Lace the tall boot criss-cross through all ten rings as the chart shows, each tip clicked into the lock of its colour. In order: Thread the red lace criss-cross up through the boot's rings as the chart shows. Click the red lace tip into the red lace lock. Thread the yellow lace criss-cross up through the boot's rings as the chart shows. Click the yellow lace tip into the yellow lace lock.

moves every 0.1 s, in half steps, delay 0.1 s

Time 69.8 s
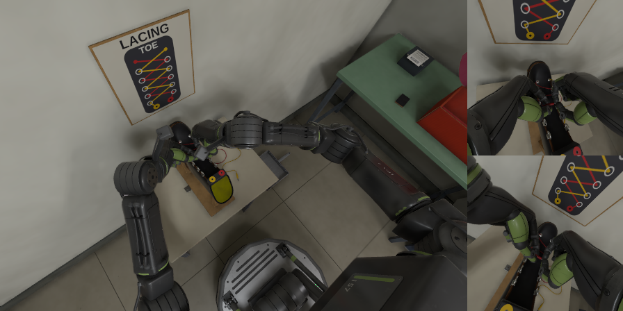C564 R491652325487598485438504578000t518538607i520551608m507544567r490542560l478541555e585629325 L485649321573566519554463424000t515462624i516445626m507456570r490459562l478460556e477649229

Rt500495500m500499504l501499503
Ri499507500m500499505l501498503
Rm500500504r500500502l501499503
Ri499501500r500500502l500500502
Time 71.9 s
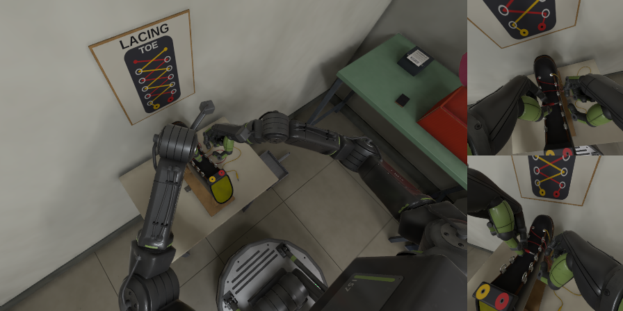C564 R497658327457581460437504577006t517532607i518562608m506543574r490540566l478539560e607643324 L487650320544590498573463442000t515462625i516445626m507456569r490459561l479460555e472630238

hold
R501498498
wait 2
R499498496498500499500 L504500499
R496498495 L507502502502498499500e498498501
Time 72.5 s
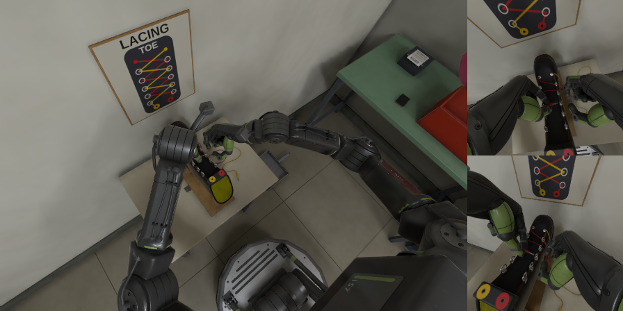C564 R498658327457581460437505577006t517532607i518562608m506543574r490540566l478539560e607643324 L487650320545589498572462442000t515462625i516445626m507456569r490459561l479460555e472630237

R491498492497498497500 L512504505e499494502
R491498490495498497500 L513504509e501492504
R493498492497498497500 L516506510e502490508
R496500495 L515506508e502492508
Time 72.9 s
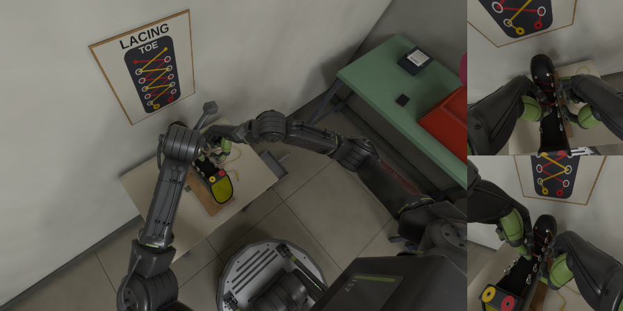C564 R496658325459580457436508577006t517532607i518562608m506543574r490540566l478539560e605643324 L489651322545589499573463442000t515462625i516445626m507456569r490459561l479460555e472629238

L512502505e499492504
L507502502e496490499
L502502499500498500500e498494501
hold
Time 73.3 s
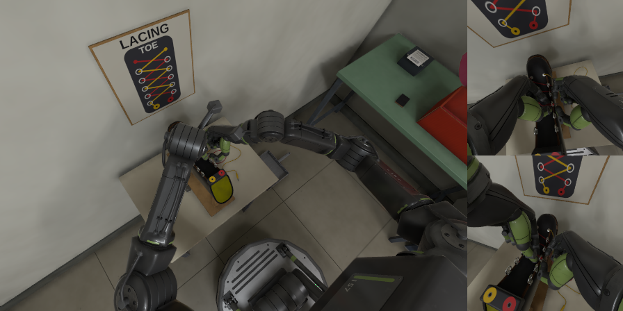C564 R495658325460581457436509576006t517532607i518562608m506543574r490540566l478539560e604642324 L491652323545589499573463443000t515462625i516446625m507456569r490459561l479460555e471627239

L502502499500500500500
Lt502493498m500500499
Rt500505500i501495500 Ll500500499
Lr500500499
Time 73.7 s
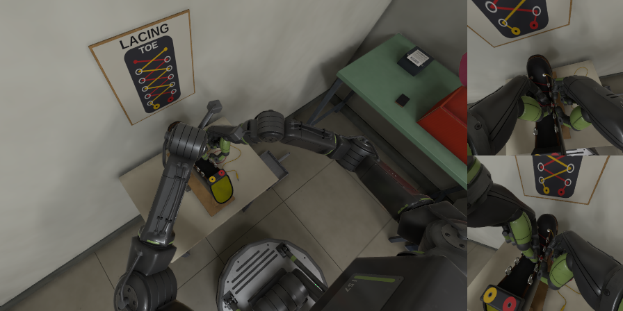C564 R495658325460581457436509576005t517532607i518562608m506543574r490540566l478539560e604642324 L491652323545590499573463443000t515462625i516446625m507456568r490459561l479460555e471626239

Ri501495500 Lt501493498
Ri500495500
Ri500495500
Rt500501500i500495500
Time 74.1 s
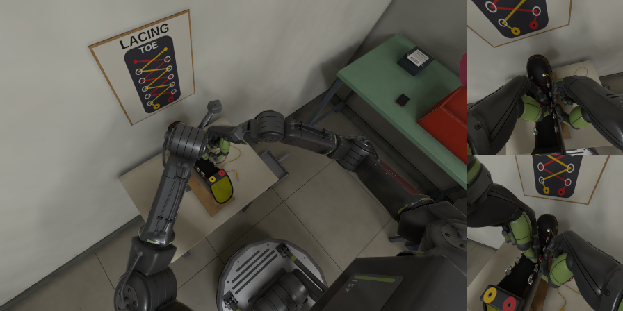C564 R495658325460581457436509576000t517537607i519556608m506543574r490540566l478539560e604642324 L491652323544590499573463443000t515462625i516446625m507456568r490459560l479460554e471626239

Rt500499499i500498499
Rt501503498i501495497m500500498r500500497l501500498
Rm500500497
Rm500500497r500500497l501500497
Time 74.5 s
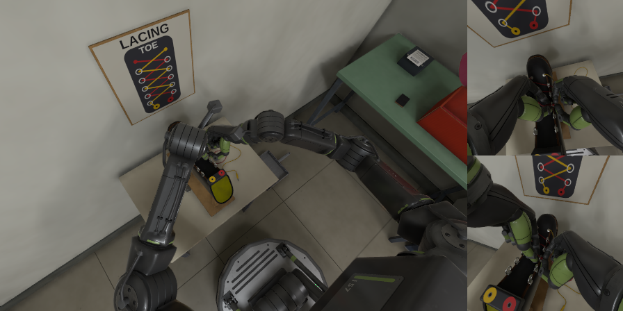C564 R495658325460581457436509576000t518538606i519552607m506543573r490540565l479539559e604642324 L491652323545590499573463443000t515462625i516446625m507456568r490459560l479460554e471626239

Rm500500497r500500497l501500497
Rt500503499m500500497r500500497
Rm500500497r500500497l500500498
Ri501496498m500500497r500500497l500500498 Lt501495498i500503499
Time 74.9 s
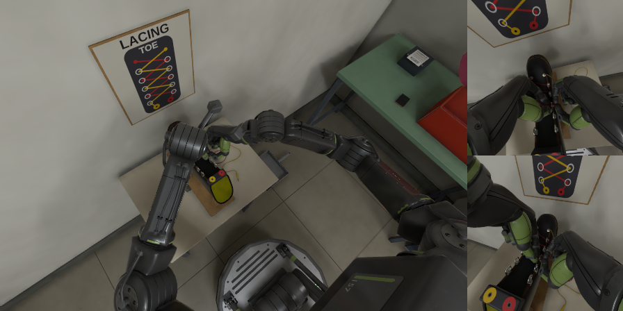C564 R496658325460581457436509576000t518538606i519552607m506543569r490540561l479539555e604642324 L491652323545590499573463443000t515462625i516446625m507456568r490459560l479460554e471626239

Rm500500497l500501498 Lt500498500i500501500
Lt500501500i500499500
Rt500504498m500501498r500501499l500501499 Lt500503500i500496500
Lt500505500i499494500
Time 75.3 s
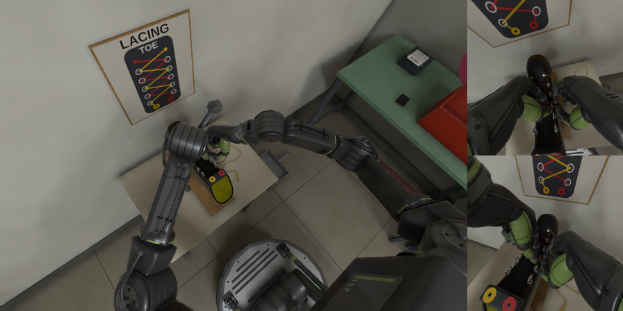C564 R496658325460581457436509576000t518538606i520551608m506543566r490540559l479540553e604642324 L491652323545590499573463443000t515464625i516446625m507456568r490459560l479460554e471626239

Lt501505499i499492500m500500502r500500502l500500502
R501498498m500501498r500501499l500501499 Li499490501m500501503r500502503l500502503
Lt501505500i499490502m500501504r500502503
L501498498i498490502m500501503r500501503l501501503
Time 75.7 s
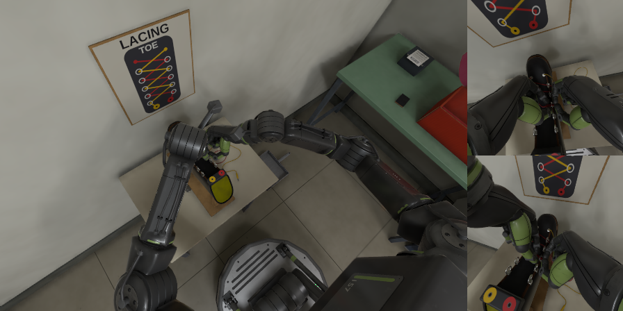C564 R495658325460580457436509576000t517538606i520551608m506545564r490541558l478541552e604642324 L491652323545589499573463443001t514466623i516443624m507457570r490460562l478461556e471627239

Rt501502499i500497498m500500501r499501500 Lt501503501i498492502m500499504r500499503l501500503
Ri500497499m500499502r499501501l500500501 Lt501497499i499499500m500499501r500499502l501499501
Rm500499503r500500502l501499502 Lt501494499i500503499m500500497r500499498l500499498
Rm500499503 Lm500500497l501500497
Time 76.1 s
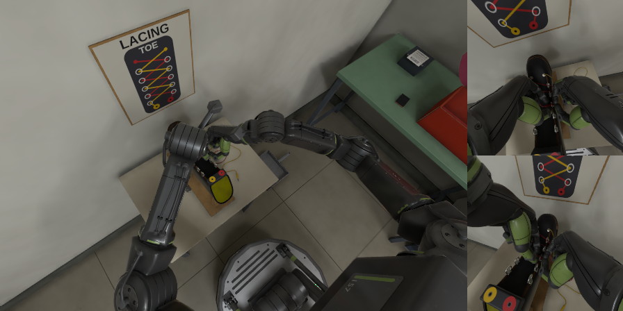C564 R496658325460580457436509576000t518538606i519551608m506544564r490542558l478541553e604642324 L491652323545589499573463443001t515465623i516442624m507456573r490460565l479461559e471627239

R502498499 Lt501496499m500500497r500500497l501500497
R504500501 Lt501499500m500500497r500500497l500500498
R509504503 Lt500501501i499498501l500500498
R515506508 Lm500500497l500499498
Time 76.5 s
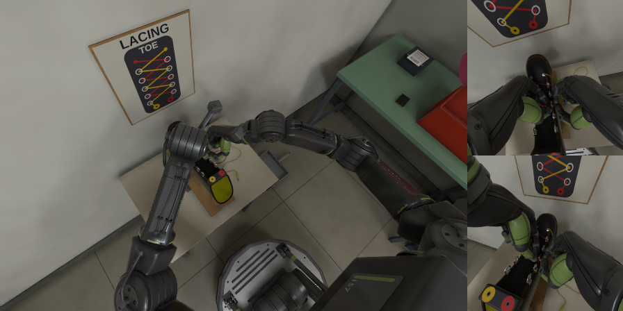C564 R496658325460580457436509576000t518538606i519551608m506543567r490541559l479540554e604642324 L491652323545589499573463443000t516462623i516444623m507456569r490460561l479461555e471627239

R522506512501500498500 L499492498i500498501r500499499l500499499
R528504517504502493500 L499486496i500499501m500499500
R535498521511504486500 L498480494t500505501i499495502m499500504r500500503l500501503
R542490523516506483500 L496476493502500501500i499496501
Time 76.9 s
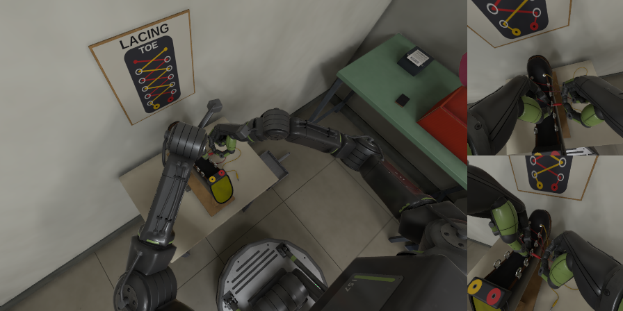C564 R501660329462583459437510577000t518538606i519551608m506543567r490541559l479540554e608642325 L491651323545589499573463443000t515463624i516442625m507456567r490459560l479460554e471626239

R549486525520508477500 L490476486508500500500m500500502
R552482526522510475500 L483480478515500500500m500500502r500500502l500500502
R557480531518508478500 L472490469523498499500m500500502r500500502
R565478535514506485500 L468498462530498497500l500500502
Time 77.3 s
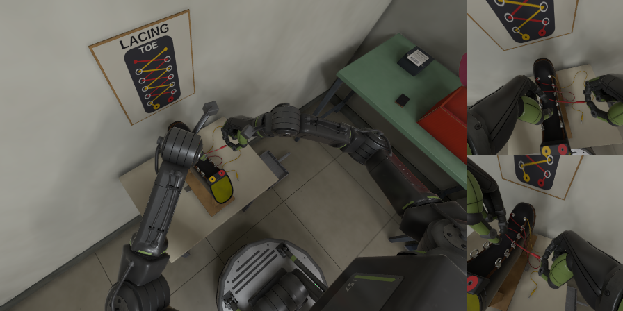C564 R512657335474593474444508582000t518538606i519551608m506543567r490541559l479540554e611637328 L488647320544589506573468440005t515468625i515439625m506456571r491460564l478461558e468626235

R575478540505506496500 L464504457535498498500m500500502r500500502
R583476546497504505500e588480501 L463506455535498500500m500500502
R591478552491502513500e604478492 L466506456535500498500
R596478555489502518500 L469504461530500497500
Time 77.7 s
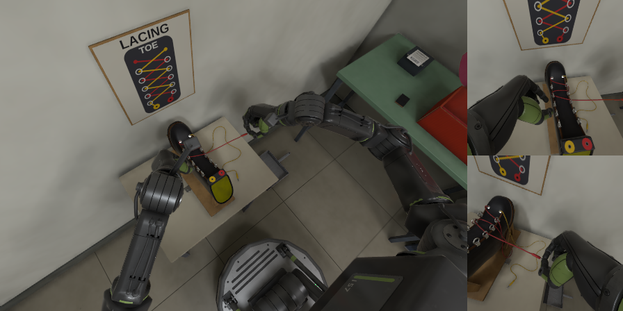C564 R529653345475594477447506584000t518538606i519551608m506543567r490541559l479540554e625632329 L480648312545584529574483435006t515468625i515438625m506457574r491460566l478461559e461636217

R596476555487502521500 L476502470523498499500
R596476557487502521500 L483502478516498499500
R596476557487502521500 L492500488510500499500
R596476555489502520500 L496500495
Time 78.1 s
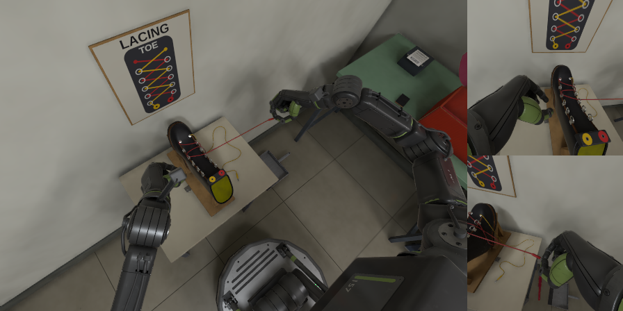C564 R550648357461587469447506585000t518538606i519551608m506543567r490541559l479540554e648627324 L476648307546578542574493433006t515468625i515438625m506457574r491460566l478461559e459641201

R586478549491502519500 L499500498
R576480544491500517500
R555484531493500512500
R537488520496500507500
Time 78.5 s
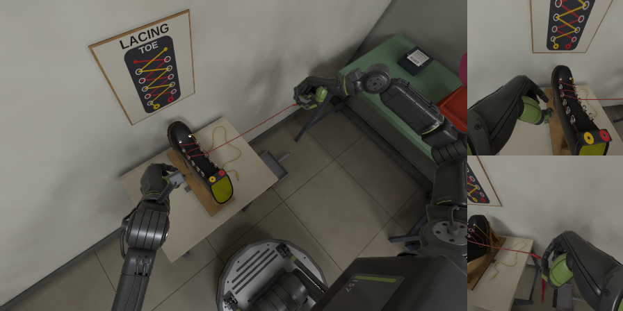C564 R567644368449578463447505585000t518538606i519551608m506543567r490541559l479540554e662620317 L476648306546578543574493433006t515468625i515438625m506457574r491460566l478461559e459642200

R519494507497500503500t499502499m500500501r500500501l500500501
hold
hold
hold
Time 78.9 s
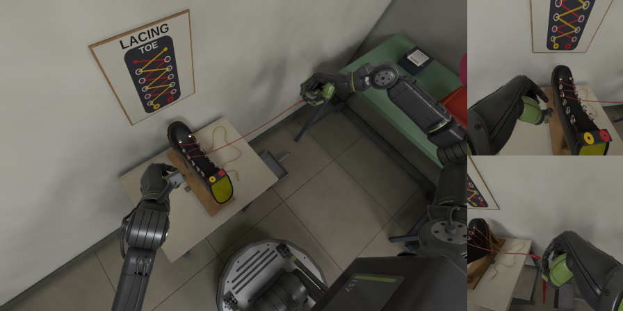C564 R571643370447576462447505585000t517538606i519551608m506543567r490541560l479540555e664618316 L476648306546578543574493433006t515468625i515438625m506457574r491460566l478461559e459642200

hold
hold
R497498497 L499498496
hold
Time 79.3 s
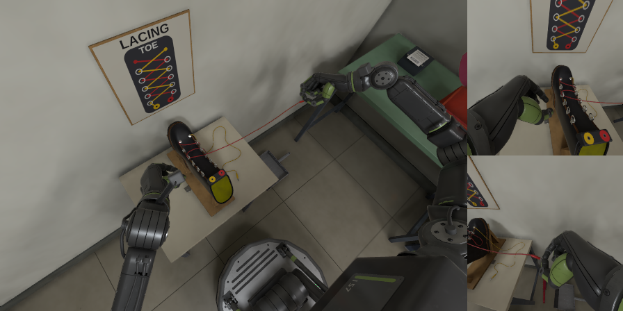C564 R571643370447576462447506585000t517538606i519551608m506543567r490541560l479540555e664619316 L476648307546578543574493433006t515468625i515438625m506457574r491460566l478461559e459642200

R499496496
L499498496
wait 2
R507496502501500498500
R517494507504500493500
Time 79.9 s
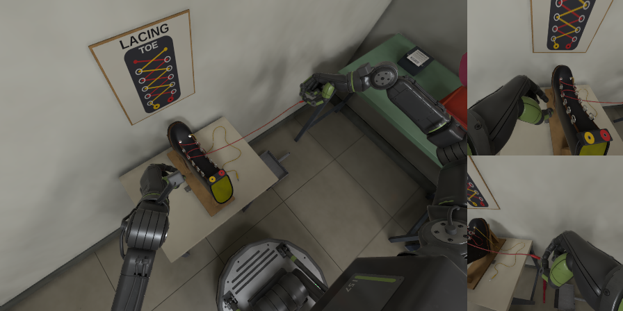C564 R570643369447576462447506585000t517538606i519551608m506543567r490541560l479540555e664619316 L476648306546578543574493433006t515468625i515438625m506457574r491460566l478461559e459642200

R529492514509500487500
R542490521513498481500
R553486530515498475500
R558486535517498472500
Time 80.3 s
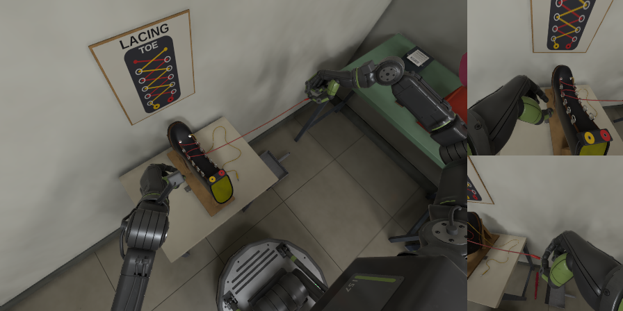C564 R577643373455583466447506585000t517538606i519551608m506543567r490541560l479540555e664617316 L476648306546578543574493433006t515468625i515438625m506457574r491460566l478461559e459642200

R560486534517498472500
R560488532515498473500
R550488527513498475500
R535490519511498480500
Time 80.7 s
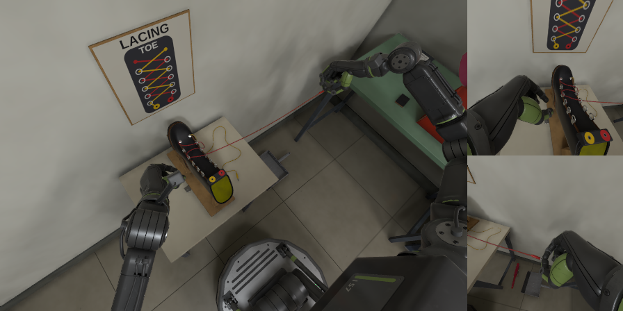C564 R590641381473593476447507585000t517538606i519551608m506543567r490541560l479540555e664614317 L476648306546578543574493433006t515468625i515438625m506457574r491460566l478461559e459642200

R512494507506496486500
R488498493503496489500
R458500477498494488500
R432502462497490489500
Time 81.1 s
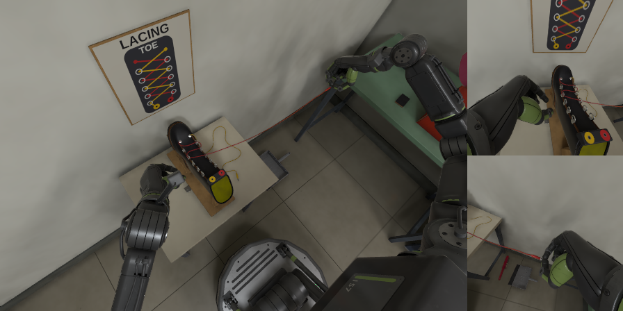C564 R594640384485597480446509584000t517538606i519551608m506543567r490541560l479540555e662615318 L476648306546578543574493433006t515468625i515438625m506457574r491460566l478461559e459642200

R413506453496488487500
R403508450493488485500e433516535
R400506446493488483500
R400506446493488483500
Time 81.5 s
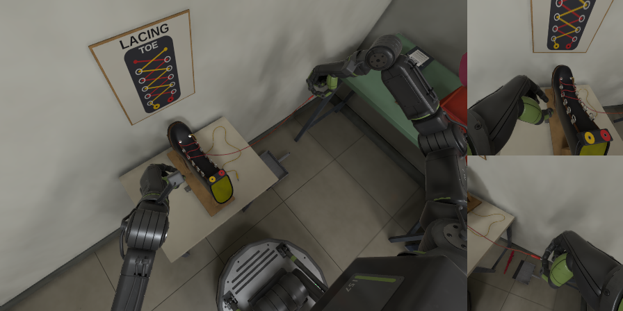C564 R577642375497597476441517579000t517538606i519551608m506543567r490541560l479540555e650619325 L476649306546578543574493433006t515468625i515438625m506457574r491460566l478461559e459642200

R400508446493486483500
R400506446493486485500
R400506446493488485500
R398506447493488485500
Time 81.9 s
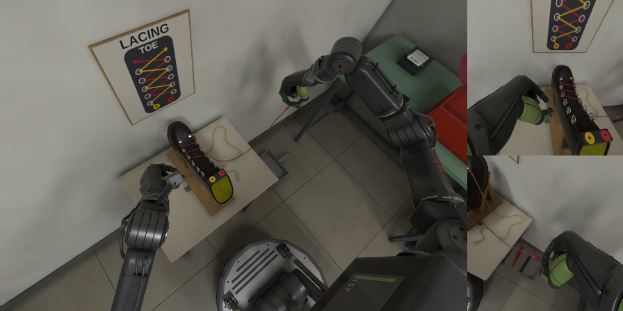C564 R556644364511595471436529571000t517538606i519551608m506543567r490541560l479540555e630621331 L476649306546578543574493433006t515468625i515438625m506457574r491460566l478461559e459642200

R400508446495486485500
R402508444495488485500t501501500i501497498
R403506441494490487500
R405506441495492491500
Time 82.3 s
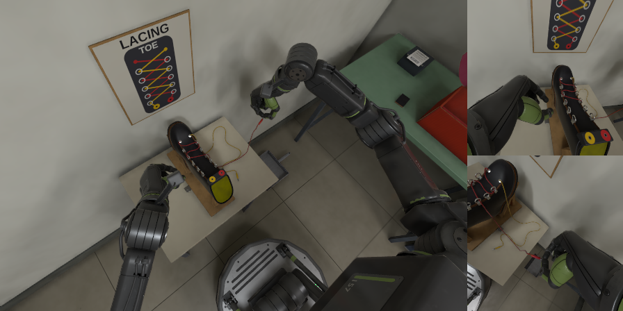C564 R535646352525592469434540564000t517538606i519551608m506543567r490541560l479540555e607621333 L475649306546578543574493433006t515468625i515438625m506457574r491460566l478461559e459642200

R410506437e418490483
R413506434499498498500t500503499i500497498
R415504434
R417506433
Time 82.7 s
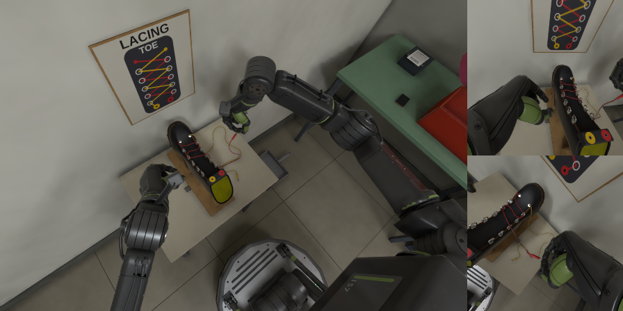C564 R515647339531589468433545560000t518537607i520551608m506543568r490541560l479540555e588619329 L475649306546578543574493433006t515468625i515438625m506457574r491460566l478461559e459642200

R422504436e436474473
R428504440e443462476
R434502447e445470471
R439506450e445486464 L502498499
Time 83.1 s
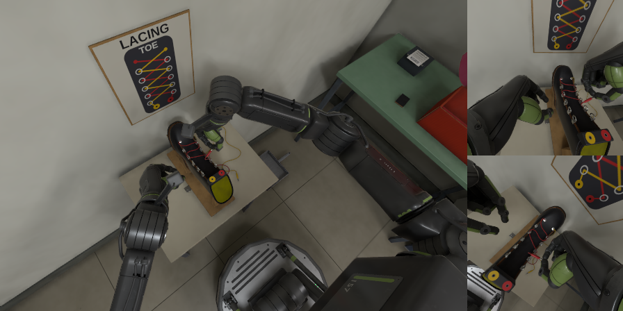C564 R498649325531589468434545560000t518538607i519551608m506543568r490541560l479540555e573614323 L475648306546578543574493433006t515468625i515438625m506457574r491460566l478461559e459642200

R449506457e452490466
R460508464
R471510473
R482510482
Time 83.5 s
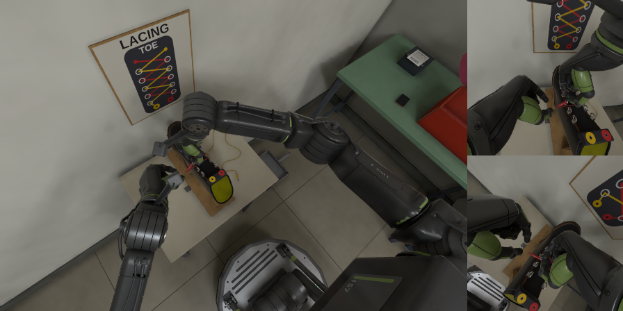C564 R486651315531589468434545560000t518538607i519551608m506543568r490541560l479540555e563611316 L475649306546578543574493433006t515468625i515438625m506457574r491460566l478461559e459642200

hold
hold
hold
hold
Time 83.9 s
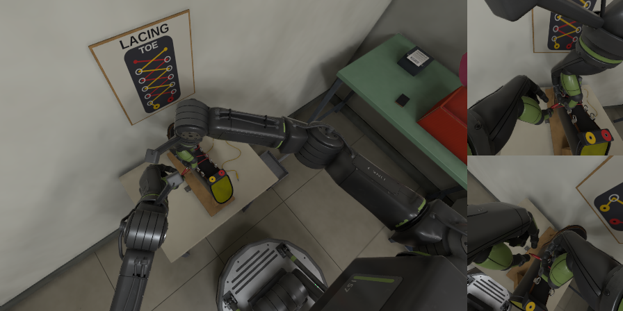C564 R483652313531589468433545560000t518538607i519551608m506543568r490541560l479540555e560612314 L475649306546578543574493433006t515468625i515438625m506457574r491460566l478461559e459642200

hold
R504498501 L502498501
R507498502
L504496501
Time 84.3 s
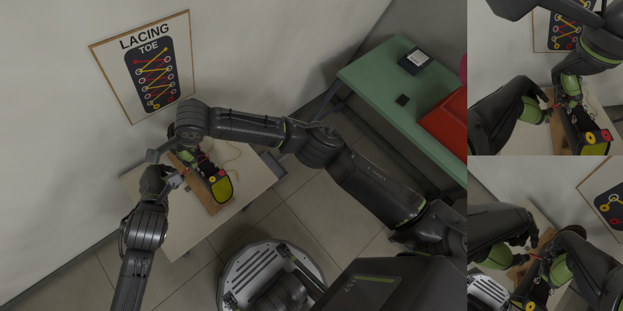C564 R483652313531590468433544560000t518538607i519551608m506543568r490541560l479540555e561612314 L475649306546578543574493433006t515468625i515438625m506457574r491460566l478461559e459642200

hold
hold
L502498499
hold
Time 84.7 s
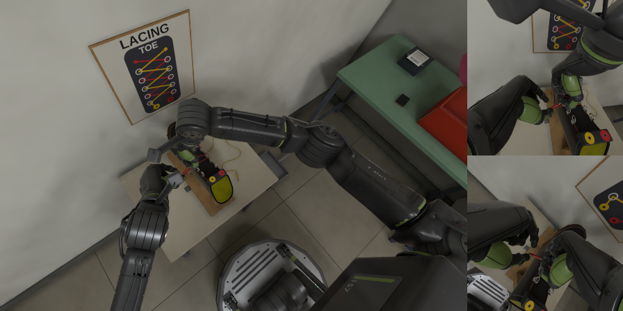C564 R484652313531590468433545560000t518538607i519551608m506543568r490541560l479540555e561612314 L475648306546578543574493433006t515468625i515438625m506457574r491460566l478461559e459642200

hold
hold
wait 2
L504500501505498496500
L506504500510496491500
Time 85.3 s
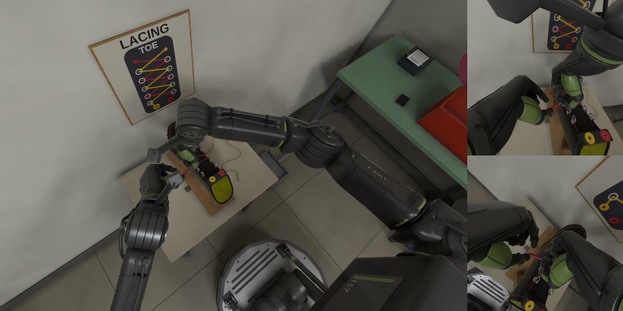C564 R484652313531590468433545560000t518538607i519551608m506543568r490541560l479540555e561612314 L475648306546578543574493433006t515468625i515438625m506457574r491460566l478461559e459642200

L511510501518492484500
L513514502523490480500e515532468
L513514502520492482500
L509508502515494487500
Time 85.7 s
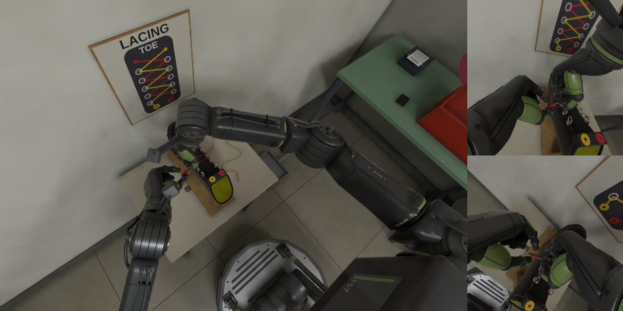C564 R484652313531590468433544560000t518538607i519551608m506543568r490541560l479540555e561612314 L477651307552565556577493436006t515468625i515438625m506457574r491460566l478461559e462647195

L507502502508498493500
L504500501503500497500
hold
hold
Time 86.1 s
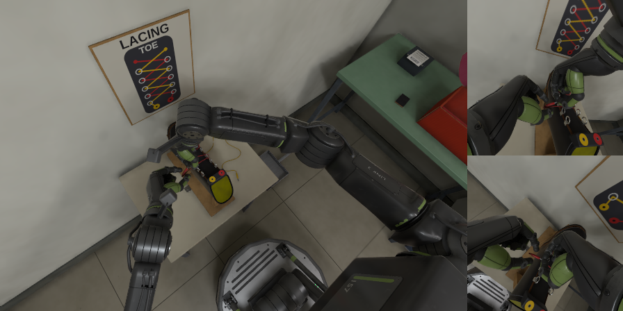C564 R484652313531590468433544560000t518538607i519551608m506543568r490541560l479540555e561612314 L478652308554559560577492437006t515468625i515438625m506457574r491460566l478461559e464650192

L502496499t500494500i501505500
hold
Lt500494500i501505500
Lt500494500i500505500
Lt500494500i500505500
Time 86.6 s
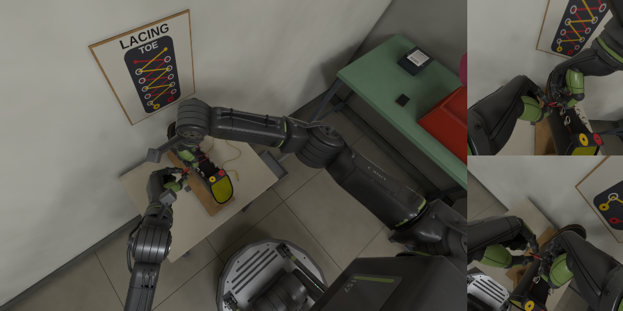C564 R484652313531590468433544560000t518538607i519551608m506543568r490541560l479540555e561612314 L478652308554559560577492437000t515463625i516443626m506456574r491460566l478461559e464650192

Lt500497499i500502499
Li500502498m500500499r500500499
Lm500500498r499500498l501500499
Rt501504498i501498499
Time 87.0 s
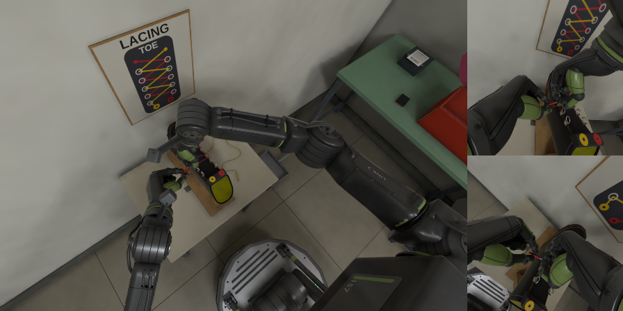C564 R484652313531590468433545560000t518538607i519551608m506543568r490541560l479540555e561612314 L478652308554559560577492437000t515462625i516444626m506456574r491460566l478461559e464650192

Li500502500m500500498l500500498
hold
hold
Rt500502499i500499499 Lt501495498i501505498m500500499r500499499
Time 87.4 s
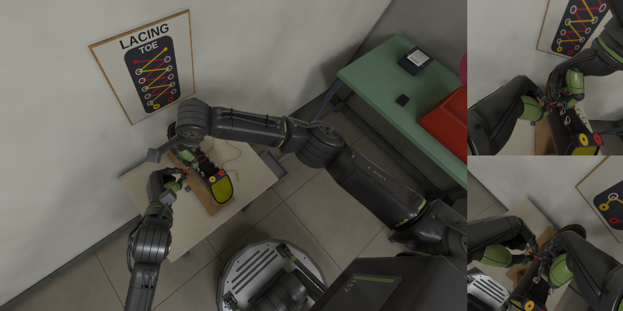C564 R484652313531590468433544560000t518538607i520551608m506543568r490541560l479540555e561612314 L478652308554559560577492437000t515462625i516443626m506456572r490460564l478461557e464650192

Rt500499500i499500500 Lm500500498r500499498l501499498
Rt500498500i500502500 Lt501494498i501506498m500500497r500500497
Rt500495500i500508500m500500501r500500501 Lm500500497r500500497
Rt500495500i499510500m500500502r500500502l500500502 Ll500500499
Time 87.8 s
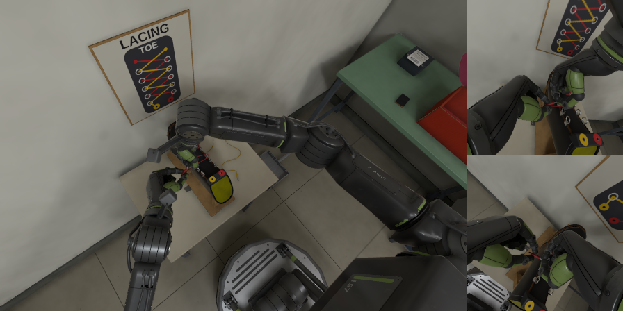C564 R484652313531590468433545560000t518537607i519552608m506543568r490541560l479540555e561612314 L478652308554559560577492437000t515461624i516444625m506456570r490459562l479460556e464650192

Rm500500505r500498503l500499503 Lr500499499l500500499
Rm500500505r500498503
Rr500499503l501499503
Rl500500502
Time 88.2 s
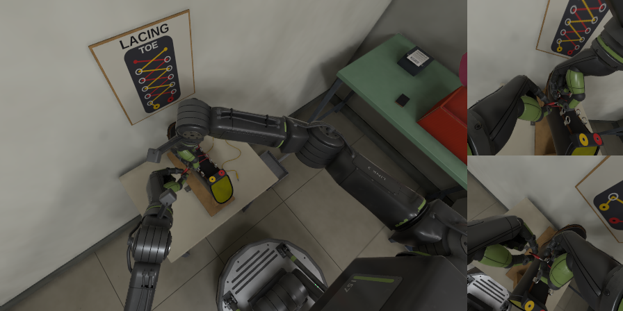C564 R484652313531590468433545560005t518532607i519561608m506543572r490540563l478539557e561612314 L478652308554559560577492437000t515461624i516444625m506456568r490459560l478460555e464650192

Rm500500501
R502496501r500500501
R505496503
R511494507 L502500499
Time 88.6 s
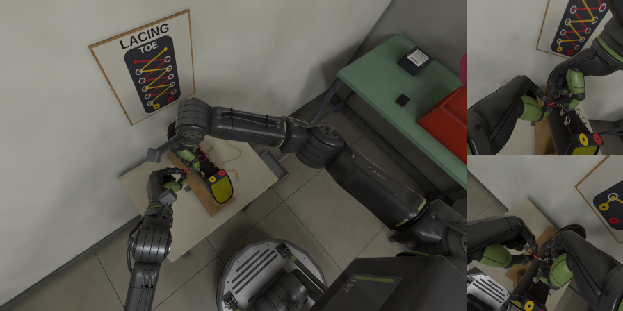C564 R484652313531590468433545560005t518532607i518562608m506543574r490540566l478539559e561612314 L478652308554559560577492437000t515461624i516444625m506456568r490459560l478460554e464650192

R516492512502502499500l501500500 L504504501499504496500
R522492512505506494500 L506508500498506494500
R528494510508510491500 L508510500498506494500
R529498506511514488500 L513510496499506496500
